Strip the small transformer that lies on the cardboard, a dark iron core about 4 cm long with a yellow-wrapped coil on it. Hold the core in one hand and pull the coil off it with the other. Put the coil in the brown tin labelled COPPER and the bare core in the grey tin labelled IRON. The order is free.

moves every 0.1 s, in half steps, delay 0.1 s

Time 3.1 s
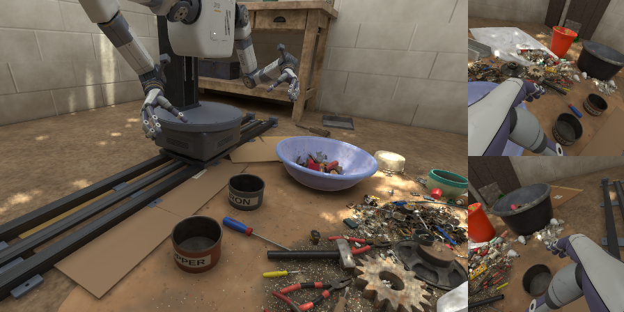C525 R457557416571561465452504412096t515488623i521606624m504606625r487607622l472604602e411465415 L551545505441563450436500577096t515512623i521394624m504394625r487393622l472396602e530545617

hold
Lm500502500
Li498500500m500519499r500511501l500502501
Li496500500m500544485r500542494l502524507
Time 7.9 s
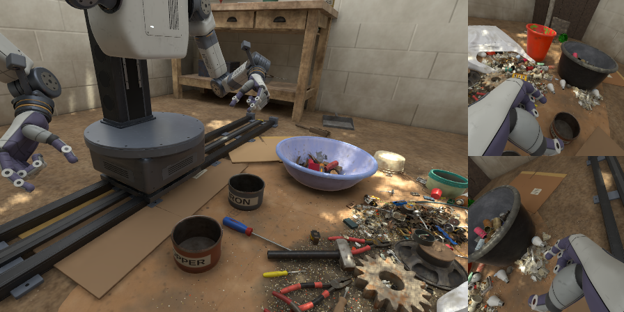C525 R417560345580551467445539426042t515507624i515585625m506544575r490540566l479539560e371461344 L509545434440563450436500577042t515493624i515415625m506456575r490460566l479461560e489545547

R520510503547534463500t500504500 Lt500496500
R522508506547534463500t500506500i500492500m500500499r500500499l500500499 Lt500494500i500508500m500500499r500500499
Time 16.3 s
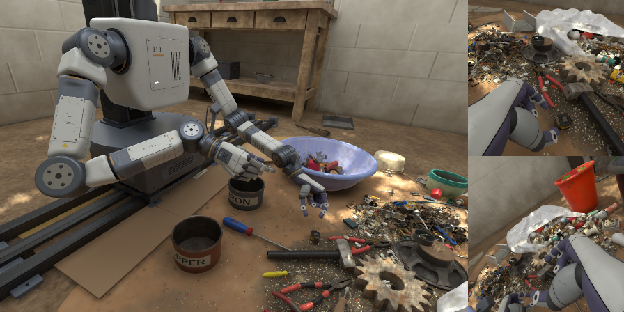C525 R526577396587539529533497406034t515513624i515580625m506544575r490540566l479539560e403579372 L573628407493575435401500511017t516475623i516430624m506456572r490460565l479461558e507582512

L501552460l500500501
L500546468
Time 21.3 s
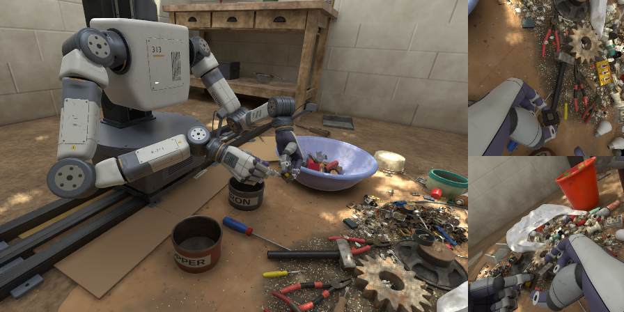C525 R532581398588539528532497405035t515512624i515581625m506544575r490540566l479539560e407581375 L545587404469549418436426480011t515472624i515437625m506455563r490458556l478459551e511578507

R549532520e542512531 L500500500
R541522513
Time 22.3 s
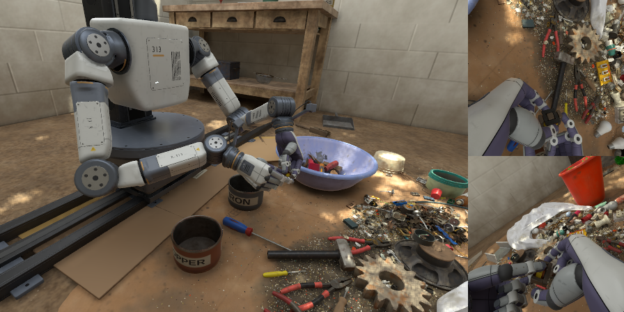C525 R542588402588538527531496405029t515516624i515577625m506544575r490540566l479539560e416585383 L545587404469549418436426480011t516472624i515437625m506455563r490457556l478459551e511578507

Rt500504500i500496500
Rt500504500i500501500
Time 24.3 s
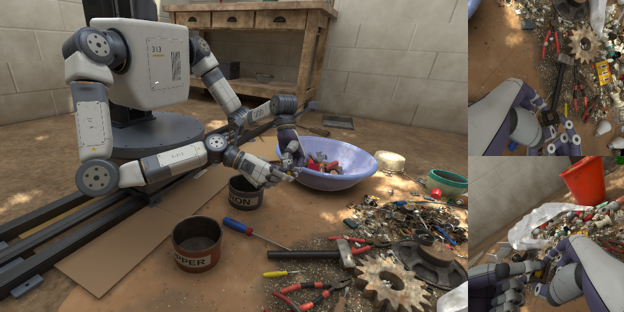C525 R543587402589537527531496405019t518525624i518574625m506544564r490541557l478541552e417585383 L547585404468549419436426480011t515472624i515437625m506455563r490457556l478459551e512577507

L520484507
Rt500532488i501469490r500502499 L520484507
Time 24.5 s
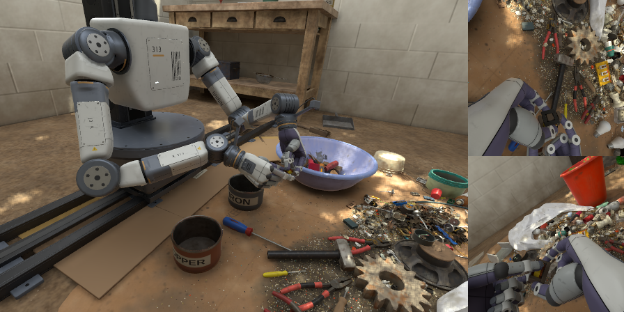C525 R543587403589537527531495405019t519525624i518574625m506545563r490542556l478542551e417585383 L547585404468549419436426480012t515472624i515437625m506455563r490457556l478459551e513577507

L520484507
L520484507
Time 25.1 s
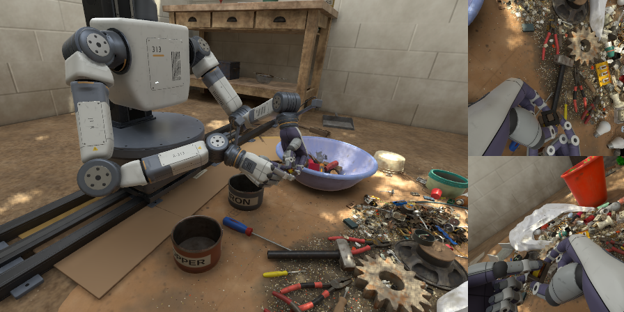C525 R544586403589537527531495405019t521524625i515573625m506545562r490543556l478542551e418585383 L548584405468549419436425480012t514473624i515437625m506455562r490457556l478459551e513576506

L521482510
hold
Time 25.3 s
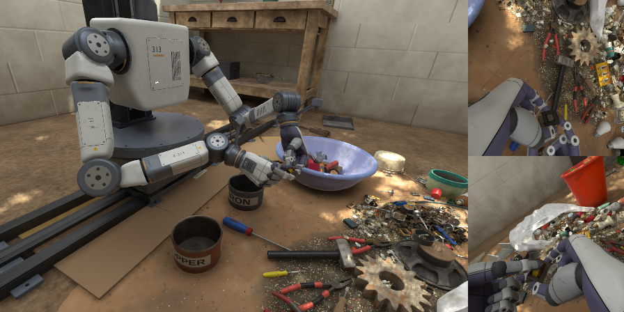C525 R544586403589537527531495405020t522524625i515573625m506545562r490543556l478542551e418585383 L548583405468549419436425480012t514473624i515437625m506455562r490457556l478459551e514576506

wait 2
L521482508
L523482510
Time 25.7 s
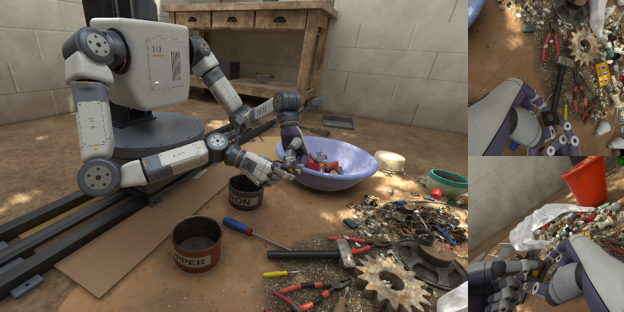C525 R544586403589537527531495405020t522524625i515573625m506545562r490543556l478542551e418585383 L549583405467549419436425480012t514473624i515437625m506455562r490457556l478459551e514576506

L523480510
L506496502
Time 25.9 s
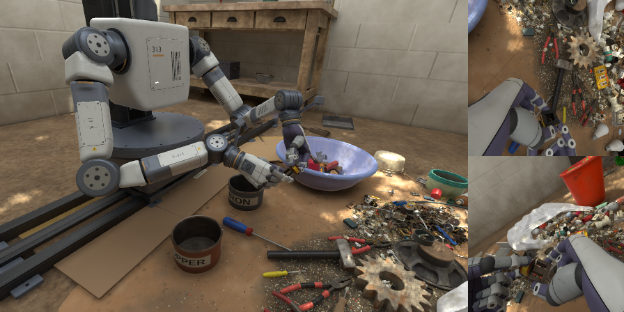C525 R542588402588538527531495405019t518524624i514573625m506545562r490543556l478542551e417585383 L551581406469549418436426480012t515472624i515437625m506455562r490457556l478459551e515575507

Rt502532488 L502498500
hold
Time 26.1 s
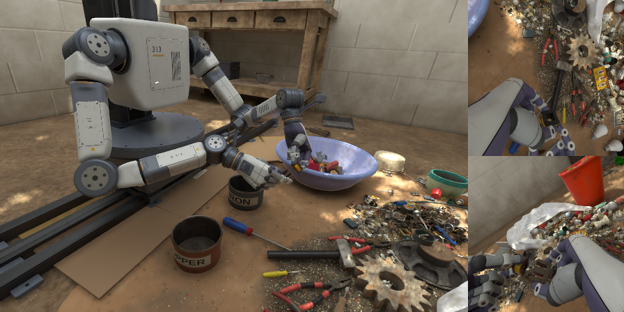C525 R542588402588538527531496405019t518525624i514573625m506545562r490543556l478542551e416585383 L552580406469549418436426480012t515472624i515437625m506455562r490457556l478459551e515575507

hold
L512490505t503468487
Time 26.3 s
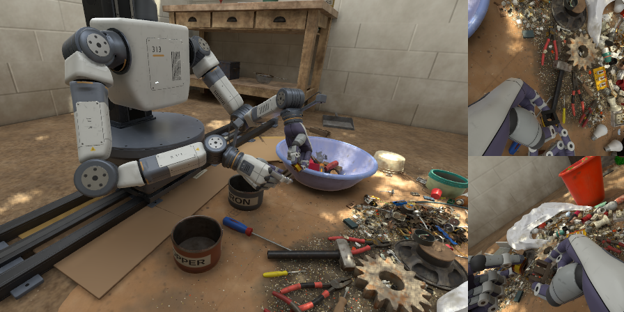C525 R542588402588538527531496405019t518524624i514573625m506545562r490543556l478542551e416585383 L552580406469549418436426480012t515472624i515437625m506455562r490457556l478459551e515575507

R500500502 L525476510
R497502508498498504500 L547456520500500496500
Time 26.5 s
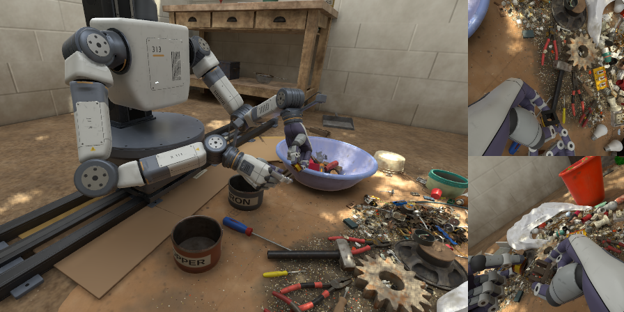C525 R542588402588538527531496405019t518524624i514573625m506545562r490543556l478542551e416585383 L552580406469549418436426480012t515473624i515437625m506455562r490457556l478459551e515575507

R495506518493494508500 L558448526501502490500
R490510531487486511500 L554458532502506478500
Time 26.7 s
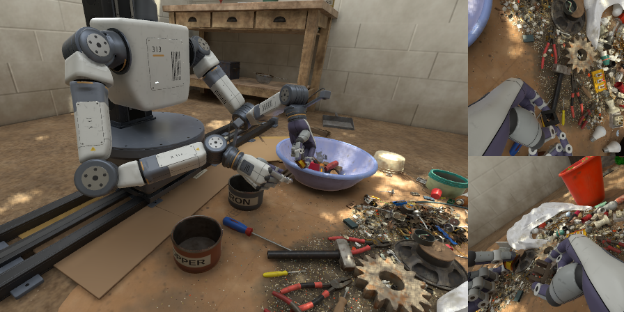C525 R542588402588539527531496405019t518524624i514573625m506545562r490543556l478542551e416585383 L556576408469549418435426480012t514472624i515437625m506455562r490457556l478459551e518572507

R487516543483482517500t503532488 L542476531502510468500
R484518553480478521500e512486479 L530492530503512462500
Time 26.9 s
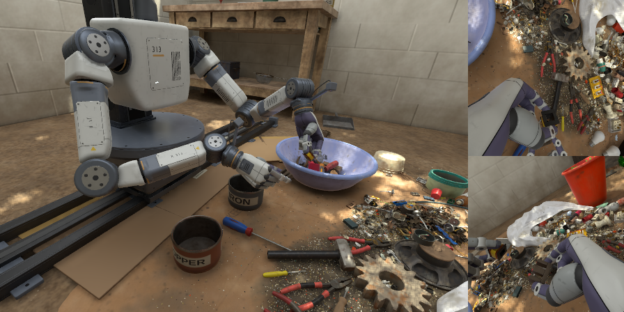C525 R541589405586543529535494406019t518524624i514573625m506545562r490543556l478542551e417584382 L562572411471551419431430481012t514472624i515437625m506455562r490457556l478459551e521570508

R482520557478476522500e518484479 L524498530503512462500
R482520559476474522500e519486481 L522500530503512462500
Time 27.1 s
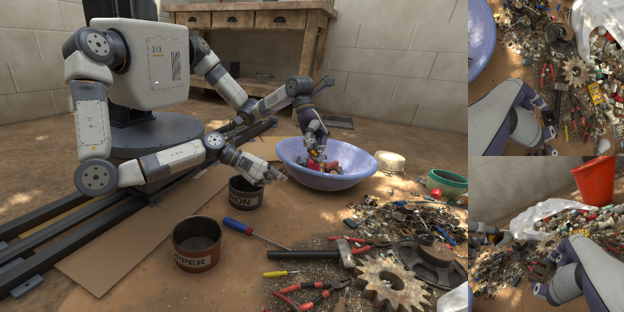C525 R539591410581550531541490410019t519524624i514573625m506545562r490543556l478542551e418583380 L565571414474555421422440483012t514472624i515437625m506455562r490457556l478459551e522569512

R481522561478476522500e523488490 L522500528503512462500
R481522561478476522500 L522500528503512460500
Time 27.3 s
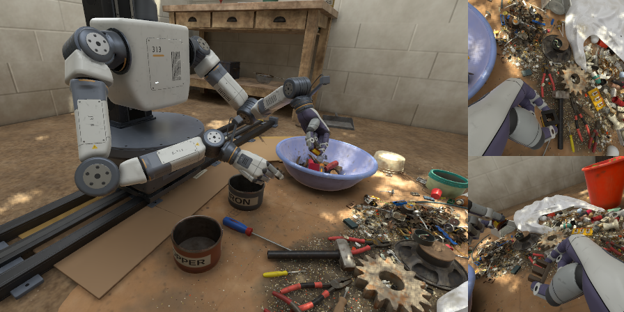C525 R537593416574559534550487414019t520524624i514573625m506545562r490543556l478542551e419582378 L568571417478559422414450486012t514472624i515437625m506455562r490457556l478459551e522570516

R481520563478476522500 L522500528501512460500
R481520561476474522500 L522500530501512460500
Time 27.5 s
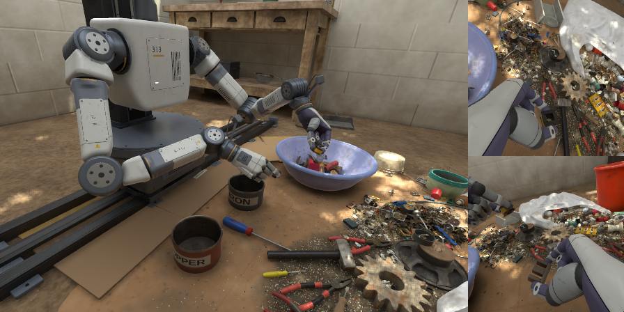C525 R535596422567566535557485419019t520525624i514573625m506545562r490543556l478542551e422581378 L570571419483562423408462489012t514472624i515437625m506455562r490457556l478459551e522570520

R483520561478474522500 L524500530503512462500
R481522561478476522500 L522500528503512464500
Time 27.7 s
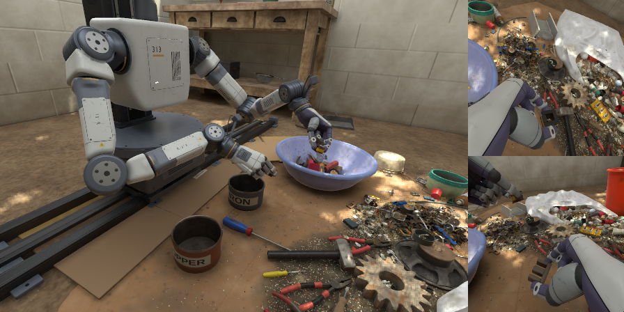C525 R533598428558573534565483426019t520525624i514573625m506545562r490543556l478542551e425580378 L573571422488564424404474493012t514472624i515437625m506455562r490457556l478459551e521570525

R481522563478476522500e545490511 L520500526503510466500e497494546
R481522563476476522500e547488514 L515500519500508474500
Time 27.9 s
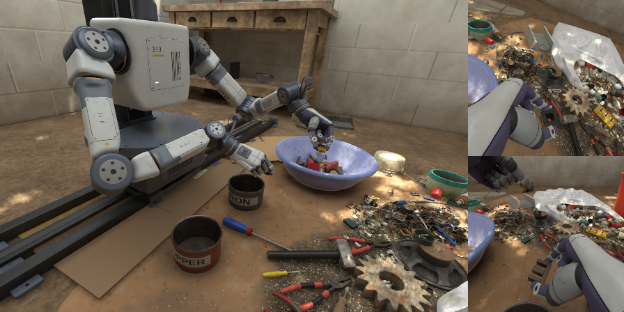C525 R531600433550580534572483433019t520525624i514573625m506545562r490543556l478542551e428579379 L575571425493566425401486497012t514472624i515437625m506455562r490457556l478459551e521570530

R483522561478476522500e551488518 L509498513499506482500
R483522563478476524500 L506500506
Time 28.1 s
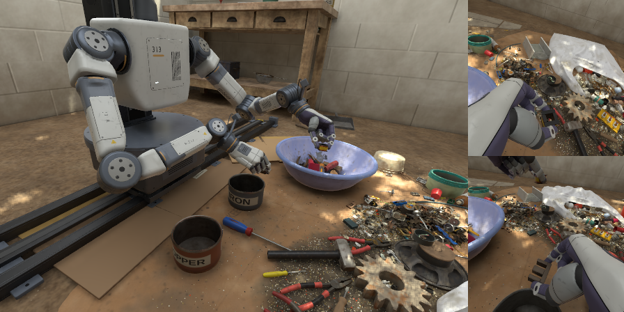C525 R529603439541586531578484440019t520525624i514573625m506545562r490543556l478542551e432578380 L577571427498567426400496500012t514472624i515437625m506455562r490457556l478459551e520569534

R483522563478476524500
R484520559478476520500
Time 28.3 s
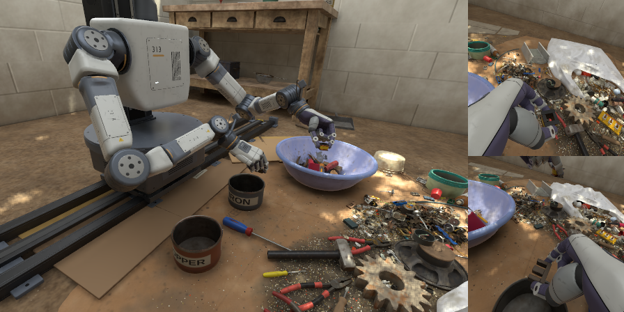C525 R527606445532591527584486447019t520525624i514573625m506545562r490543556l478542551e437577382 L577571428499567426400500501012t514472624i515437625m506455562r490457556l478459551e520569535

R484520555481478519500
R489514541485484515500
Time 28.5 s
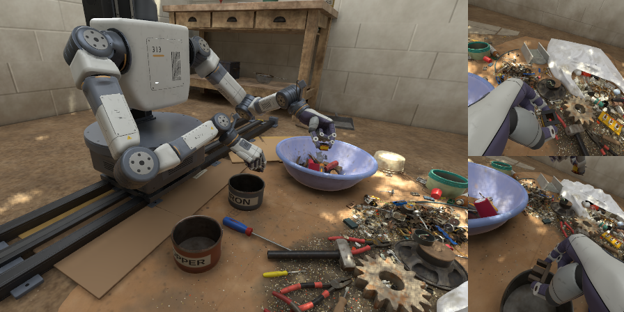C525 R525608451523595523589489455019t520525624i514573625m506545562r490543556l478542551e441577385 L577571428499567426400500501012t514472624i515437625m506455562r490457556l478459551e520569535

R492508529491488511500
R497504514496494506500
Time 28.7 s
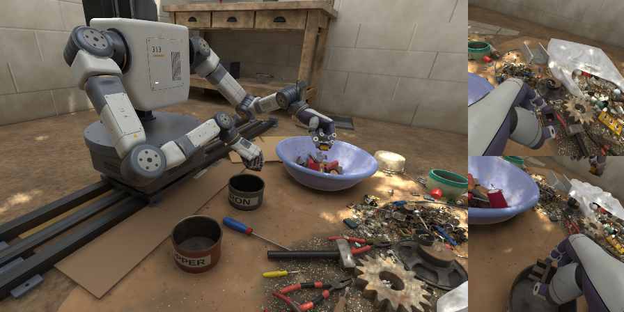C525 R524609455517597519592492461019t520525624i514573625m506545562r490543556l478542551e445576388 L577571428499567426400500501012t514472624i515437625m506455562r490457556l478459551e520569535

hold
hold
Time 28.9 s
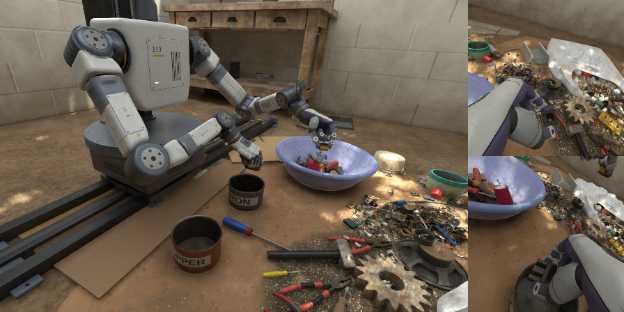C525 R523610457514598517593493463019t520525624i514573625m506545562r490543556l478542551e446576389 L577571428499567426400500501012t514472624i515437625m506455562r490457556l478459551e520569535

R500500500
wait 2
R497512490
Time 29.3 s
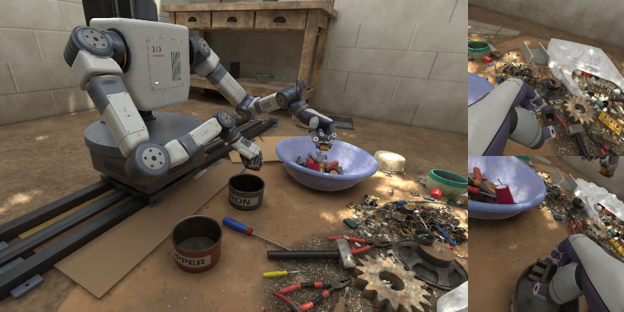C525 R523610457514598517593493463019t520525624i514573625m506545562r490543556l478542551e446576389 L577571428499567426400500501012t514472624i515437625m506455562r490457556l478459551e520569535

R495530480
R495558480e477508486
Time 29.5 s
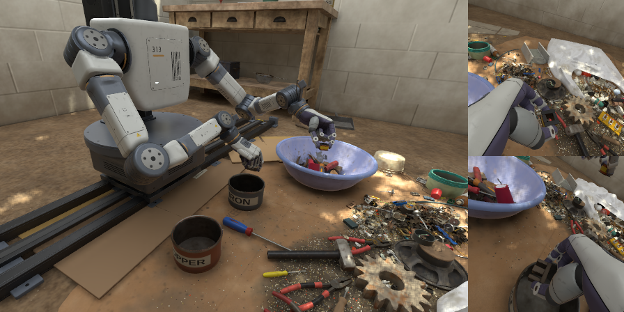C525 R523611456514598517593493463019t520525624i514573625m506545562r490543556l478542551e446576389 L577571428499567426400500501012t514472624i515437625m506455562r490457556l478459551e520569535

R497578486e478512496
R496588494e479516507
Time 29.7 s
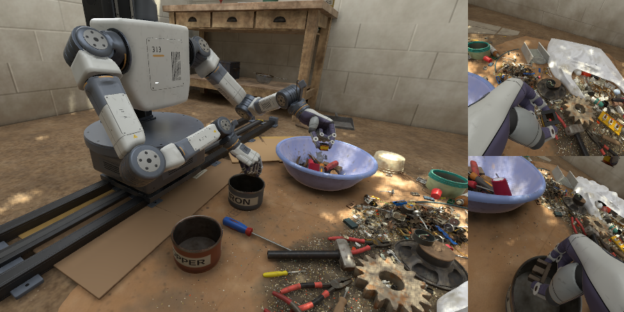C525 R523617454514598517593493463019t520525624i514573625m506545562r490543556l478542551e443577388 L577571428499567426400500501012t514472624i515437625m506455562r490457556l478459551e520569535

R498586496e481516513
R500570498e485514515
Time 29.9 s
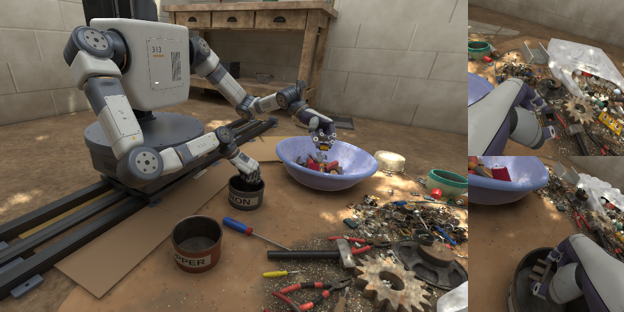C525 R523626453514598517593493463019t520525624i514573625m506545562r490543556l478542551e441579388 L577571428499567426400500501012t514472624i515437625m506455562r490457556l478459551e520569535

R500554500e491510513
R500542500e493508512
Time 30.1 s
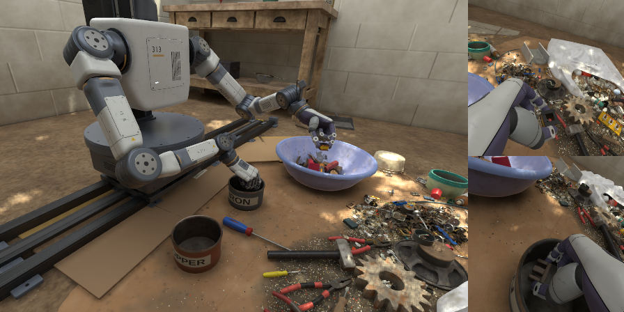C525 R523633453514598517593493463019t520525624i514573625m506545562r490543556l478542551e440580389 L577571428499567426400500501012t514472624i515437625m506455562r490457556l478459551e520569535

R498534500t502525492i504477494e495506510
R500520500t500509498i501492499e498504506
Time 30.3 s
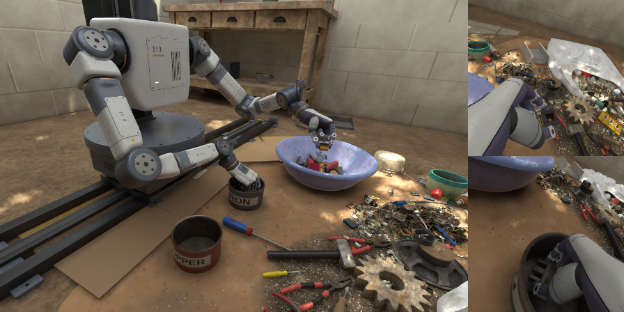C525 R523637453514598517593493463019t520525624i514573625m506545562r490543556l478542551e439581390 L577571428499567426400500501012t514472624i515437625m506455562r490457556l478459551e520569535

R500508500t500499500i500501500
Rt499497500i500503500
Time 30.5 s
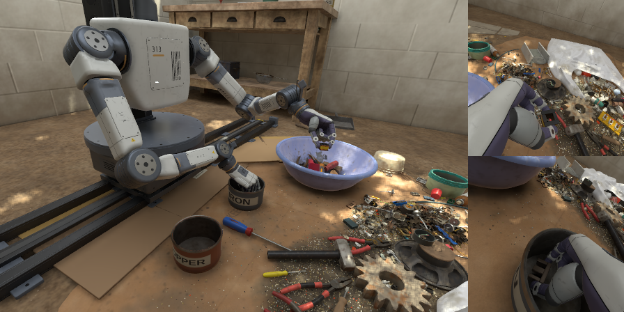C525 R523638453514598517593493463020t521524624i514574625m506545562r490543556l478542551e439581391 L577572428499567426400500501012t514472624i515437625m506455562r490457556l478459551e520569535

Rt499495500i500504500
Rt497492500i501505500m500499505r500498504l500498504
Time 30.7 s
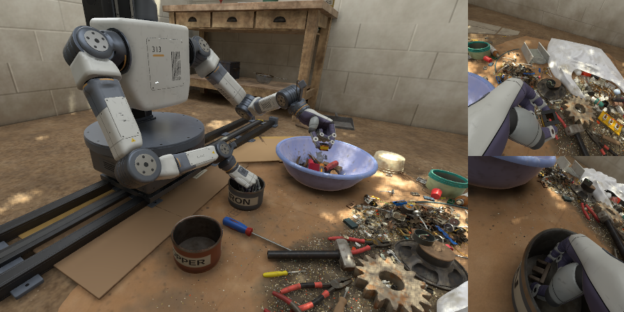C525 R523638453514598517593493463024t520522625i514576625m506545562r490543556l478542551e439581391 L577572428499567426400500501012t514472624i515437625m506455562r490457556l478459551e520569535

R500500500t496494500i501503500m500498507l500499503
Rt496497500i501499500m500498508r500498507l501498506
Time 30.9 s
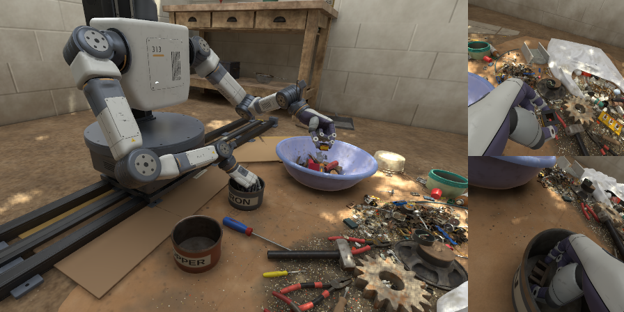C525 R523638453514598517593493463029t519517625i514579625m506544565r490542558l478541553e439581391 L577571428499567426400500501012t514472624i515437625m506455562r490457556l478459551e520569535

R500498500m500500506r500500504l501500503
R500482500m500501505r500500504l500500503
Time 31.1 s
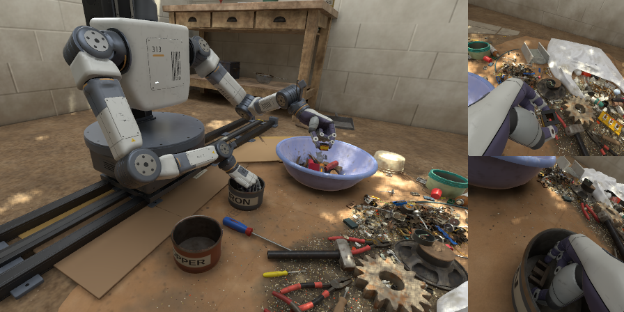C525 R523638453514598517593493463030t516516625i515579625m506543570r490541562l478540556e439581391 L577571428499567426400500501012t514472624i515437625m506455562r490457556l478459551e520569535

R500460500t499501500l500500502
R500428500r500500502
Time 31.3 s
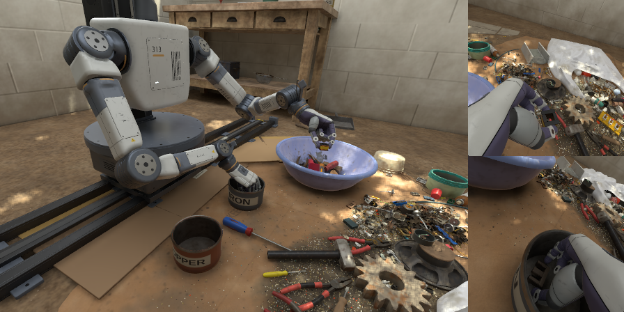C525 R522636453514598517593493463030t516516625i515578625m506543573r490541563l478540557e439581391 L577571428499567426400500501012t514472624i515437625m506455562r490457556l478459551e520569535

R500404498t499494500i500506500r500500502e520480479
R498388494500502500500t500493500i500507500l501500501e524474476
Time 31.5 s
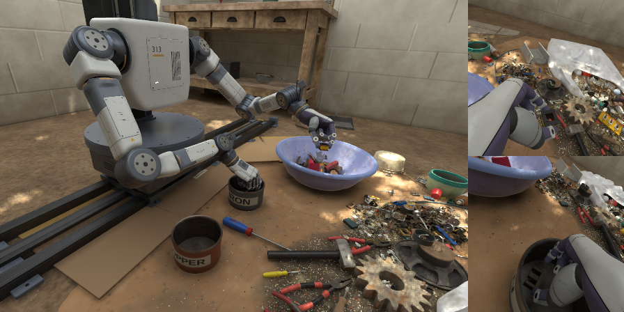C525 R523629453514597517593493463029t515516625i515578625m506544574r490541565l478540558e439580390 L577571428499567426400500501012t514472624i515437625m506455562r490457556l478459551e520569535

R497384484500506498500r500499501e522474474
R493394463504512498500l500499501e507478466
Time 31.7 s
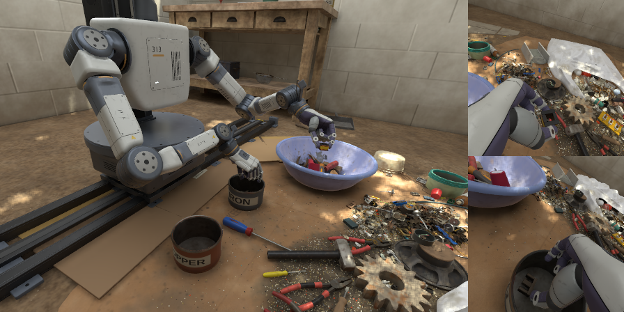C525 R522618453514597517592493463038t515511625i515583625m506544574r490541566l479540559e441578387 L577571428499567425400500501012t514472624i515437625m506455562r490457556l478459551e520569535

R490406439506518496500
R486422415510524495500
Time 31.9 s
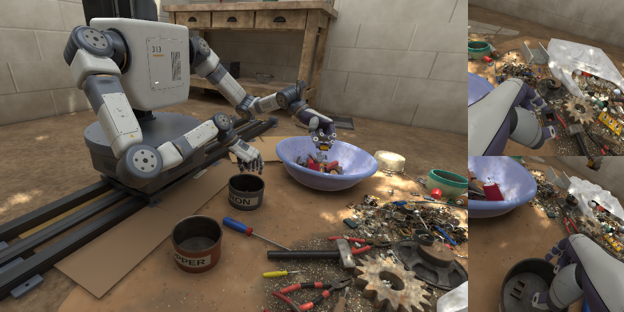C525 R522608449516597518591493459039t515510625i515584625m506544574r490540566l479539559e443576384 L577572428499567425400500501012t514472624i515437625m506455562r490457556l478459551e520569535

R483438402511528493500
R480450392513530493500e446484440
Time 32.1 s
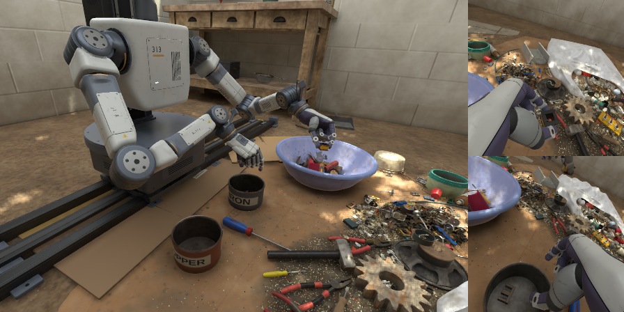C525 R520601441520596520587492451040t515509625i515584625m506544574r490540566l478539560e440574380 L577571428499567425400500501012t514472624i515437625m506455562r490457556l478459551e520569535

R480454390513532493500e446482440 L498500498502500500500
R482454388513532493500e444480444 L487504491504504498500
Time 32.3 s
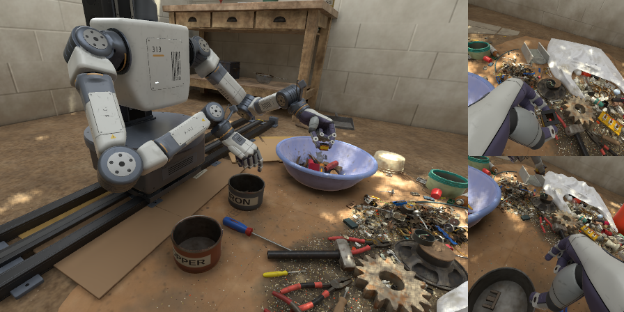C525 R518596430524595521581492442040t515509625i515584625m506544574r490540566l478539560e435573374 L577571428499567425400500501012t514472624i515437625m506455562r490457556l478459551e520569535

R480456388513532493500e442480450 L471510480506508496500
R480456390513532493500e439476451 L449516462509516493500
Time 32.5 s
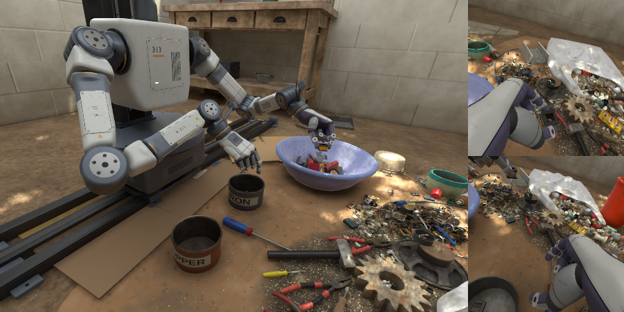C525 R517591420529593523574493433040t515509625i515584625m506544574r490540566l478539560e429571369 L576572427498568427400500503012t514472624i515437625m506455562r490457556l478459551e520569535

R478458390513532493500e439474453 L430524447513522491500
R476460392511530491500e437472457 L414528438515526489500
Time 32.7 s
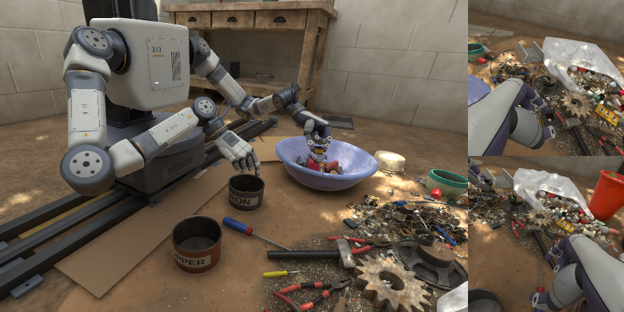C525 R515587409534591523567494426040t515509625i515584625m506544574r490540566l478539560e423569364 L571574423496570429400503508012t514472624i515437625m506455562r490457556l478459551e520570534

R474460390511530491500e433470457 L409532433517526489500
R472462390511528491500e431466461 L405532433517528489500
